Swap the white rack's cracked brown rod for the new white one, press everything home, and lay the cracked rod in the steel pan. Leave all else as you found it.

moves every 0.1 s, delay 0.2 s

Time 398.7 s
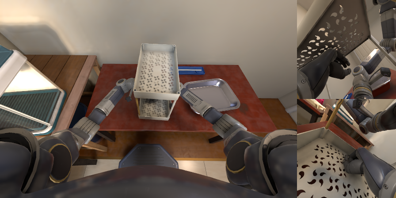C559 R501666345464593501407464510000t533569598i519546558m506540564r490537559l478537555e585612283 L521616344595532500468595499008t515465624i521442625m504441625r488442622l472439609e430620279 E500559

hold
Lm499501500
hold
hold
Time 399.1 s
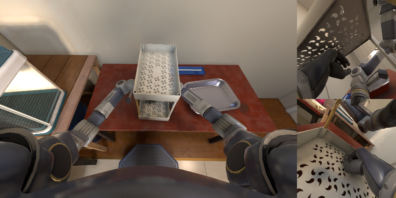C559 R501666345464593501407464510000t534569597i519546559m506540564r490537559l478537555e586612283 L521615343595531499469595498008t515465624i521442625m504441625r488442622l472439609e430620279 E500559

R501523494 L498489505
R501523493 L498489508m501500500
R502522498 L498488491
R503522502 L498488478
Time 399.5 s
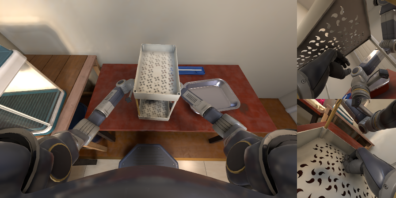C559 R501666345465593502407465510000t534569597i519546559m506540564r490537559l478537555e586612283 L521616344595531499469595499007t515465624i521442625m504442625r488442622l472439609e430620280 E500559

R502523496 L499490498e489494506
R500524490 L500493523e493483529
R500523496 L499490505
R501522500 L497489480
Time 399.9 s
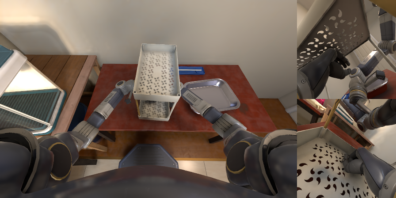C559 R501666345465594502407465511000t533569597i519546559m506540564r490537559l478537555e586612283 L521615344595532498468595499007t515465624i521442625m504442625r488442622l472439609e430620281 E500559

R501522495 L498488495
R500524489t496473518e498507492 L500491520
R500523495 L499490505
R502522501 L497489481e486503485
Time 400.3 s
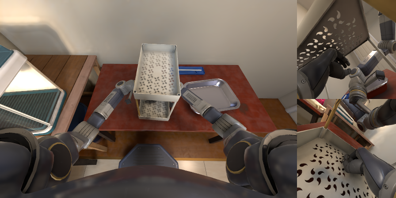C559 R501666346465593502407465511000t533569598i519546558m506540564r490537559l478537555e586612283 L521615343595531498469595500007t515465624i521442625m504442625r488442622l472439609e431620280 E500559

R501522496i500500499 L497488497
R500524489t496473518i500500499 L499491521
R501523495 L499490505
R502523501 L497489481m499499499
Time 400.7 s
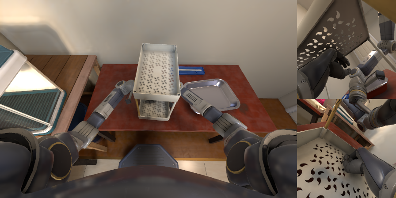C559 R501666346465593502407465511000t532569598i519546558m506540564r490537559l478537555e586612283 L521615343595531498468595500007t515465624i521442625m504442625r488442622l472439609e430620281 E500559

R500522496 L497488496e488495503
R500523489 L499491521e492483528
R501523495 L499490506
R502523500i500500501 L497489481m500500501
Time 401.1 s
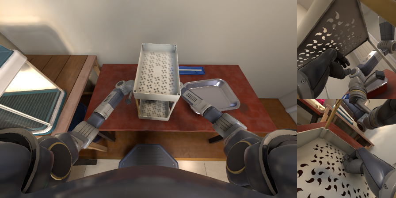C559 R501666346465594502407465511000t532569598i519546558m506540564r490537559l478537555e586612283 L521615343595531498469595500008t515465624i521442625m504441624r488442622l472439609e430620281 E500559

R500522496t500473517 L497488496
R500523489 L499491521
R500523495t497473518 L498490506m501501500e491492510
R501523500t499473517 L497489481e485503485
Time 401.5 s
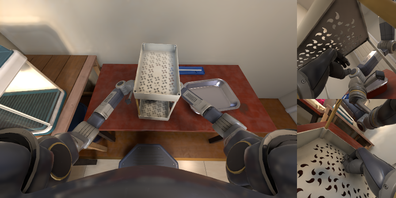C559 R502666346465594502407465511000t532569598i519546558m506540564r490537559l478537555e586612283 L521615343595531498469595500008t515465624i521442625m504441625r488442622l472439609e431620280 E500559

R500522495t500473517 L497489496
R500523489t497472518 L499491521
R501522495 L499490506
R501523500 L498489481
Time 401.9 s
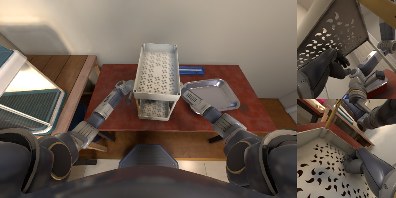C559 R502666346465594502407465511000t533569598i519546558m506540564r490537559l478537555e586612283 L521615343595532499468595500008t515465624i521442625m504442625r488442622l472439609e430620280 E500559

R500522495 L497489496e488495503
R500523489e498507491 L498491521e492483528
R500523495t497473517i500500501e496505496 L498490506e491493509
R501522501 L497489481m499500500e488505483
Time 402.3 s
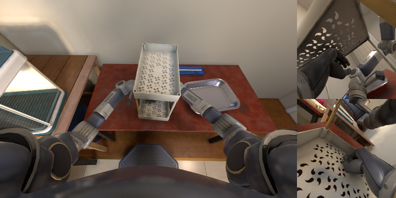C559 R501666345465594502407465511000t533569598i519546558m506540564r490537559l478537555e586612283 L521615343595532498468595500008t515465624i521442625m505442625r488442622l472439609e430620281 E500559

R500522495 L497489496e490496502
R500523489 L498491521e495484527
R501523495 L498490505e493493509
R502522501 L498489480e488505483
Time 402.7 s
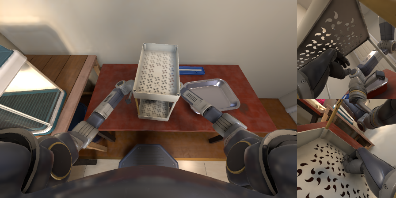C559 R501666345465594502407465511000t533568598i519546559m506540564r490537559l478537555e586612283 L521615344595532498468595500007t515465624i521442625m504442625r488442622l472439609e430620281 E500559

R501522496 L498489496e490496502
R500523489 L498491522
R500523495t496474517 L498490505
R502522502 L497489479
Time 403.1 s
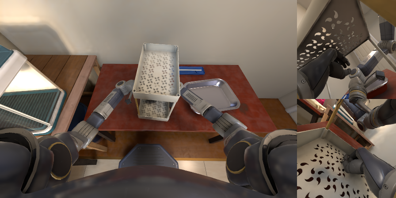C559 R501666345465594502407465511000t533569598i519546559m506540564r490537559l478537555e586612283 L521615344595532498468595500007t515465624i521442625m504442625r488442622l472439609e430620281 E500559

R500522496 L498489496
R499523489 L499491522m501500500e493483529
R501522495i501500501 L499490505e490492511
R503522502t498474516 L498489478e487505483
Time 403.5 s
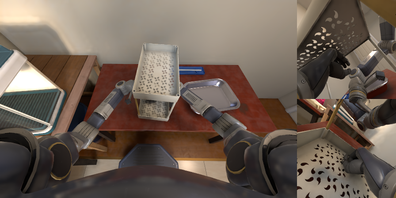C559 R501666345465594502407465510000t533568597i519546559m506540564r490537559l478537555e586612283 L521615344595532499468595499007t515465624i521442625m504442625r488442622l472439609e430620281 E500559

R501522496 L498490496
R499522489 L499491522
R500522496 L499490505
R502522503t498475516 L498490478m500499500
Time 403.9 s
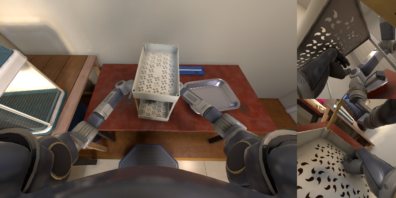C559 R501666345465594502407465510000t533568597i520546559m506540564r490537559l478537555e586612283 L521615344595532499468595499007t515465624i521442625m504442625r488442622l472439609e430620281 E500559

R501522496 L498490495e489496502
R500522489 L499490522e493482530
R500522496t496476516 L499490505e492492510
R502522503 L499490478m499500500e489505482
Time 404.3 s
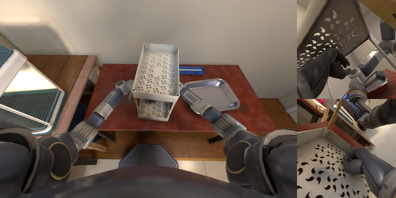C559 R501666345465594502407465510000t534568597i520546560m506540564r490537559l478537555e586613282 L521615344595532499468595499008t515465624i521442625m505442625r488442622l472439609e429619281 E500559

R501522496 L498490495e491497501
R499522489 L499490522e496484528
R500522496t496477516 L499490505e493493510
R502522502t497477516 L499490477e489506482
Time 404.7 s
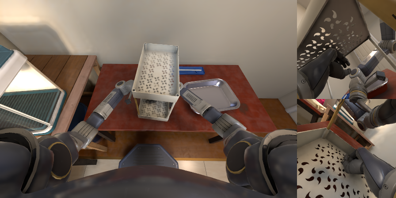C559 R501666345465594502407465510000t533568597i520546560m506540564r490537559l478537555e586613283 L521615344595532499468595499008t515465624i521442625m504442625r488442622l472439609e429619281 E500559

R501522496i500501500 L498491495e491497501
R499522489t496478516 L499491525m500501501
R499522492 L500490516
R500522497 L499490493
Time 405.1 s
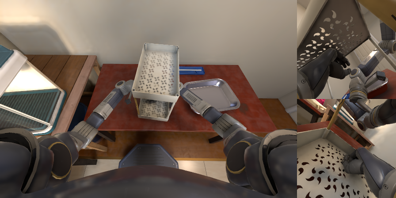C559 R501666345465594502407465510000t533568597i520547559m506540564r490537559l478537555e586613283 L521615345595532499468595499008t515465624i521442625m504442625r488442622l472439609e429619281 E500559

Rt498478516 L498490489
R501522497 Lm501500499
Rt498479516 L499491499
Ri499500500
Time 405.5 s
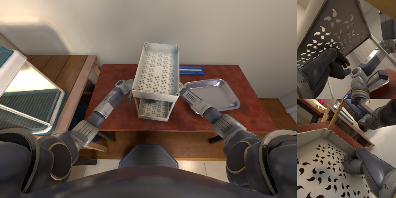C559 R501666345465593501407465510000t534568597i520547559m506540564r490537559l478537555e585613283 L521615342595532500468595499007t515465624i521442625m504443626r488442622l472439609e429621278 E500559

R500522496 L499491500
R500522494 L499491504
R500522493 L498490505m500499500
R500522498i500500499 L494490486
R501521502 L491490471e485507476
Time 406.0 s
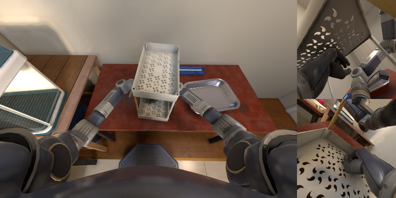C559 R501666345464593502407464510000t534569597i520547560m506540564r490537559l478537555e585613282 L521615343595532499468595499007t515465624i521442625m504442625r488442622l472439609e429620279 E500559

R500521496e496504498 L495490493e488496500
R500522490t495477517 L500492519e494486526
R501521496 L499491502e493495506
R502521503t496477517 L495490475e490506478
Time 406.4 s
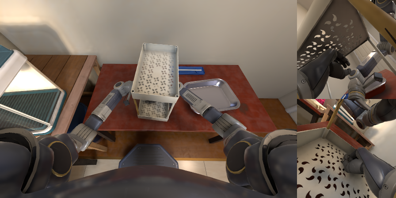C559 R501667345465594502407465510000t535570597i520547559m506540564r490537559l478537555e586612283 L520615341595532498468595498008t515465624i521442625m504442625r488442622l472439609e428621278 E500559

R502520498 L497490493m499500500e491498498
R501521491 L502490521
R501521497t495476517 L500490505
R502521504t496476517 L496489477
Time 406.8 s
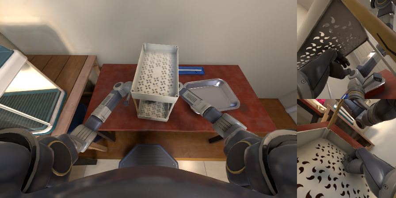C559 R501666345465593502407465510000t534570597i520547559m506540564r490537559l478537555e586612283 L519615341595532499468595498008t515465624i521442625m504442625r488442622l472439609e428621278 E500559

R501521498 L497490494
R501521490t495475518 L502490521e493484530
R502521497 L500490504m501500500e490492511
R503521504t497474517 L496489476e489505481
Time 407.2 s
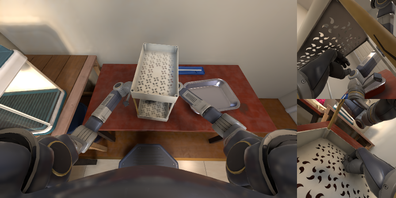C559 R501667345464593502407464510000t533570597i520547559m506540564r490537559l478537555e586613283 L519614341595532499468595498008t515465624i521442625m503442625r488442622l472439609e428621277 E500559

R502521497t497474518 L498490493e491498499
R501521490 L503490521e494485530
R501521497t495473518 L500489504m500500501e492493510
R502521503 L495489476
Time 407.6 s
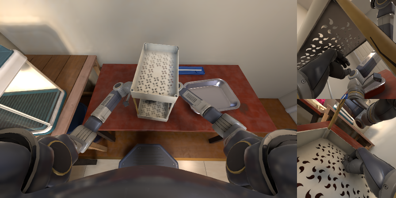C559 R501666345465593502407465510000t533570598i520547559m506540564r490537559l478537555e586613283 L519614341595532499468595498007t515465624i521442625m504442625r488442622l472439609e428621277 E500559

R501521497t497473518 L497489494
R501521490t496472518 L503490521
R502521497 L500489504
R502521503 L495489476m500499499e488504481
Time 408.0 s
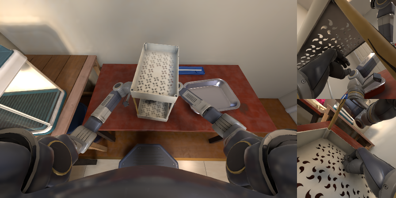C559 R501666345465593502407465510000t533569598i520547559m506540564r490537559l478537555e586613282 L519614340595532499468595498007t515465624i521442625m504442626r488442622l472439609e428621277 E500559

R502521497t497472518 L497489494e488496501
R501521490t496471518 L503489521e493484531
R502521497 L500489504e492493511
R502521503 L495489477e490505481
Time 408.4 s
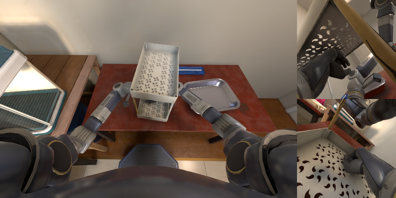C559 R501666345465593502407465510000t533569598i520547558m506540564r490537559l478537555e586613282 L519614340595532499468595498008t515465624i521442625m504442625r488442622l472439609e428621277 E500559

R501521497t498471517 L497489494e491497500
R501521490 L502489521e494484530
R502521496t496472517 L500489504e492493510
R503522503 L496489476e490505481
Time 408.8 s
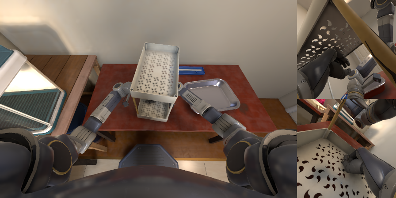C559 R501666345465593502407465510000t533569598i520547558m506540564r490537559l478537555e586613282 L519614340595532499468595498008t515465624i521442625m504442625r488442622l472439609e428621276 E500559

R502522497 L497489494m499500501
R501521490t496472517i500500501 L502489522
R502521497 L500489504
R503522504t498472516 L495489476m500501500e489504481
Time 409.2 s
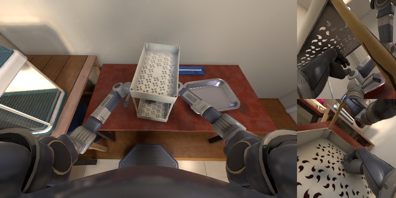C559 R501666345465594502407465510000t533569598i520547559m506540564r490537559l478537555e586613282 L519614340595532499468595498008t515465624i521442625m504441626r488442622l472439609e428621276 E500559

R502521497 L497489494e489496501
R501521490i500500501 L502489522e493484531
R501521496 L500489504e492493511
R502522503 L495489476m501500499e490505480
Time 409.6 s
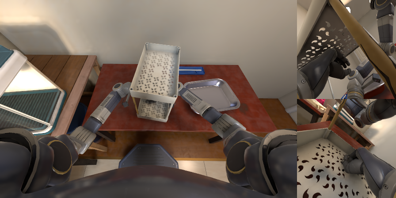C559 R501666345465594502407465510000t533568598i520547559m506540564r490537559l478537555e586613282 L519614340595532499468595499007t515465624i521442625m504442626r488442622l472439609e427621276 E500559

R502522497t497473516 L497489494e491497500
R501521490t496474516 L502489522e493485531
R502521497t496474516 L500489504m500499500e492493511
R503522503 L495488476e490505480
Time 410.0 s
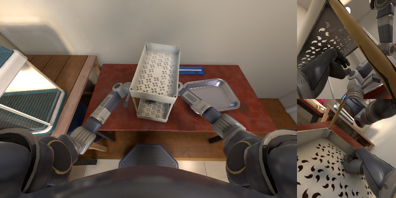C559 R501666345465594502407465510000t534568597i520547559m506540564r490537559l478537555e586613282 L518614339595532499468595499007t515465624i521442625m504443625r488442622l472439609e427621276 E500559

R502521497t497475516 L497489494e491497500
R501521490 L502489522m500499501e493484531
R501521497t496476516 L500488504e492492511
R502522503t497476516 L495488476e490505480
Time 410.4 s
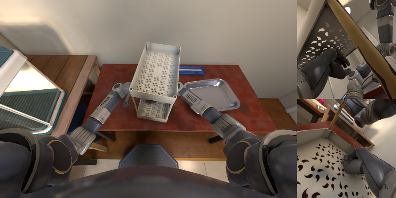C559 R501666345465594502407465510000t534568597i520547559m506540564r490537559l478537555e586613282 L518614339595532499468595498007t515465624i521442625m504442625r488442622l472439609e427621276 E500559

R502521497t497477516 L497489494e490497500
R501521489 L502489522
R502521496t495477516 L500488504
R502521503t497478516e493501504 L495488476
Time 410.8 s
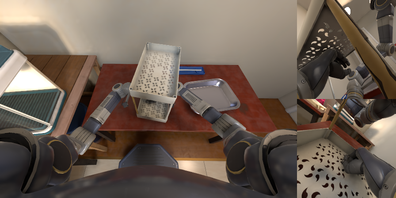C559 R501666345465594502407465510000t533568597i520547560m506540564r490537559l478537555e586613282 L518614339595532499468595498008t515465624i521442625m504442626r488442622l472439609e427621275 E500559

R502521497 L497488494m499500500
R501521490t496478516 L502488522
R502521497 L499488504e489492512
R502521503 L495488476e487503482
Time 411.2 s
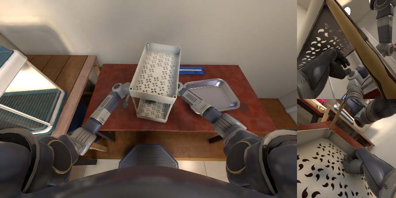C559 R501666345465594502407465510000t533568597i520547560m506540564r490537559l478537555e586612283 L518614339595532499468595498008t515465624i521442625m504442626r488442622l472439609e428622275 E500559

R502521497t497479516 L497489494
R501521489i500500499 L502488523
R501521493 L501488515m501499500
R501521498 L498488492
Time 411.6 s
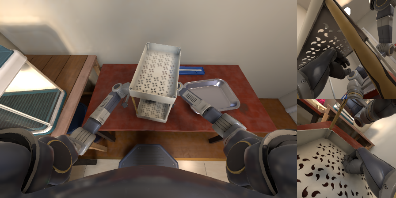C559 R501666345465594502407465510000t533569597i520547560m506540564r490537559l478537555e586613282 L518614339595532499468595498007t515465624i521442625m503442625r488442622l472439609e427622275 E500559

L496488487
R502521498
hold
hold
